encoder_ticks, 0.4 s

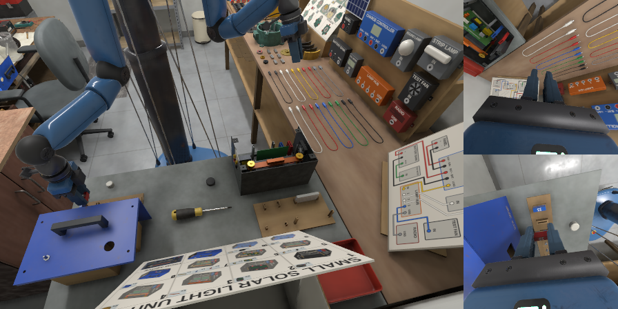R joints 66 -2 93 0 -90 -120, 220 -532 90, 0 -1 -100, -81 58 -1, 28. L joints 10 -1 131 0 -108 0, 455 282 317, 37 7 -93, -17 99 0, 16. Torso joints 845. Base. Camera 825 -475 726, -44 47 -76, 74 67 -1
2800,2028,3102,2048,1020,678,28,2161,2037,3544,2048,815,2047,16,845,0,0,2048

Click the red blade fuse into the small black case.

2799,2032,3309,2048,859,679,0,2161,2038,3544,2048,815,2047,16,845,0,0,2048
